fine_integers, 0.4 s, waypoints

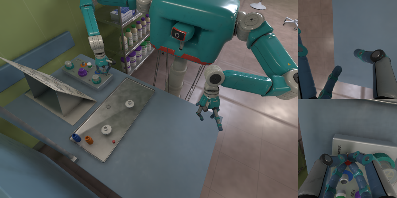R 355 -398 921, 1 1 -100, 77 -64 0, 8, tips 0 -9 122, 11 0 123, 0 12 123, -11 0 123. L 418 272 993, 27 28 -92, 66 -75 -4, 36, tips 0 25 124, 96 0 108, 0 -24 123, -96 0 108. Base. Camera 847 161 1578, -54 -25 -81, -46 88 3
35492,-39778,92088,-28357,-13374,-145,810,0,-912,12244,1060,0,12259,0,1238,12294,-1054,0,12272,41823,27182,99318,-27358,-10193,-5368,3560,0,2489,12357,9650,0,10834,0,-2411,12342,-9627,0,10840,0,0,0

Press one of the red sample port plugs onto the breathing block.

35534,-39514,91513,-28365,-13364,-142,0,0,441,11409,-1136,200,10758,-100,-1261,10596,1250,200,10671,41826,27180,99316,-27358,-10193,-5362,3624,0,2490,12356,9597,0,10865,0,-2489,12347,-9624,0,10844,1,-1,-1
